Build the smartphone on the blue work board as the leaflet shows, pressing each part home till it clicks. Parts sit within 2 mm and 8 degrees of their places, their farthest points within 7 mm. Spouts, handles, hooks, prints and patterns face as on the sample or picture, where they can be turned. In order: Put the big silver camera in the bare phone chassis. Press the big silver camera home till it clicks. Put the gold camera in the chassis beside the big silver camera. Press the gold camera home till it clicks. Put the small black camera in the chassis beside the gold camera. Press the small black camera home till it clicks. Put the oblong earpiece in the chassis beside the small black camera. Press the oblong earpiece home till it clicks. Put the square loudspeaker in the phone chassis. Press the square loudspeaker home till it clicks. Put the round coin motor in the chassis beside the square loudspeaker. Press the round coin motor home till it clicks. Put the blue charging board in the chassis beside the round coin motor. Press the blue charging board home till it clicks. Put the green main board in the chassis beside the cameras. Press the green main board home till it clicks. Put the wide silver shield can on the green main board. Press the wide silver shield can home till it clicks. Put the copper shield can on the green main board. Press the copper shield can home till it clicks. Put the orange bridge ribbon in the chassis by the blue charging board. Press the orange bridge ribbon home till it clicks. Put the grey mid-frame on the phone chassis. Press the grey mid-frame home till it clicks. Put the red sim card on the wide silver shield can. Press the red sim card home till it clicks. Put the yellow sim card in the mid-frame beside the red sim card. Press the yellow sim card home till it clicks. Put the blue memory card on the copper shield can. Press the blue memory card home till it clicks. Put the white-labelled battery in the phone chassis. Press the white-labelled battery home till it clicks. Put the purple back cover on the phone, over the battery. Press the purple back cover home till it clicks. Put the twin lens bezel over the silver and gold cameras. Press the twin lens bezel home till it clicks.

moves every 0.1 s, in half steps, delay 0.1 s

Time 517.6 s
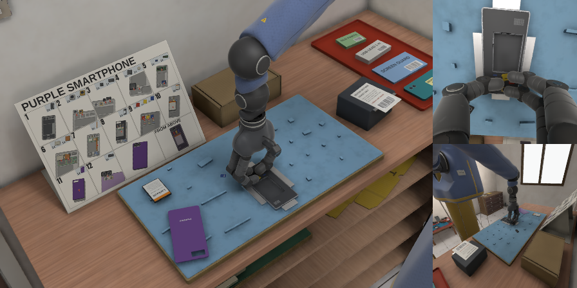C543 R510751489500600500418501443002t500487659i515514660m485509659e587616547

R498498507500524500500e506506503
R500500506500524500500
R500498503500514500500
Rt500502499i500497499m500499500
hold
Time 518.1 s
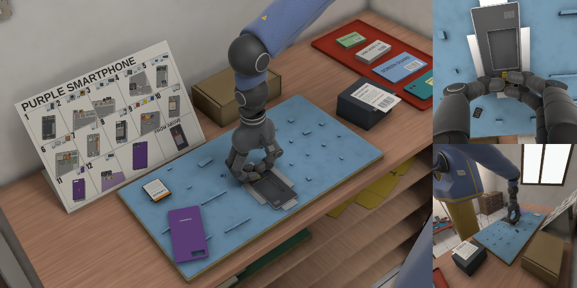C543 R510751491501600500409501458000t500489658i515511659m485509659e588617547

Rt500501500i500498500
hold
Rt500501500m500499500
Rt500501500i500499500
Rt500499500i500501500m500501500
Rt500495501i500504501m500505501
Rt500492501i500507501m500509501
Rt500493501i500507501m500508501
hold
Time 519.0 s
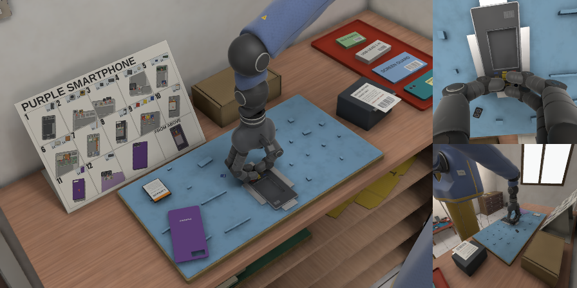C543 R510751491501600500409501458003t500486658i515512660m485512660e588617547

Rt500498500
hold
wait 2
R500496497t500494500i500505500m500505500
R499494496500502500500t500487502i500513500m500513500
R493494493500508500500
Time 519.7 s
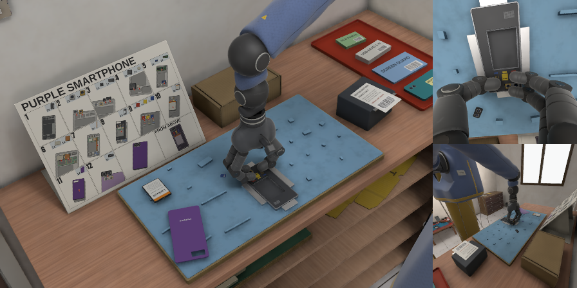C543 R510751491501600500409500458018t500479658i515519660m485519660e588617547

R485496490500514500500t500493501m500508500
R482498487500518500500t500497499
R482498487500518500500t500499499
R482498487503518500500
R483498488503516500500
